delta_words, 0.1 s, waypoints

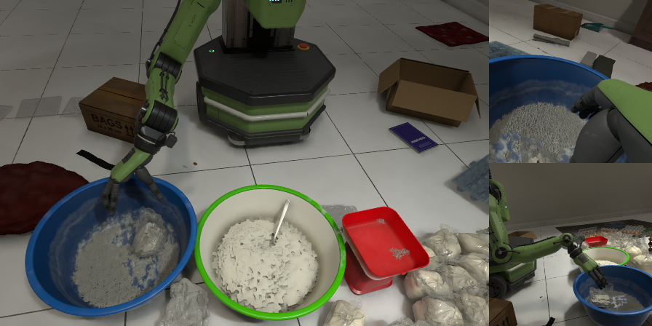R -238 637 498, 14 93 -33, -89 -4 -46, 96, tips 15 -12 123, 21 106 124, 4 106 125, -13 107 122. Camera 794, 4 70 72, 100 -5 0

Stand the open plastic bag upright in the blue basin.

R left 3 up 40 away 6 tipnear 4 ccw 9 tipleft 7t500500500i500500500m500500500r500500500
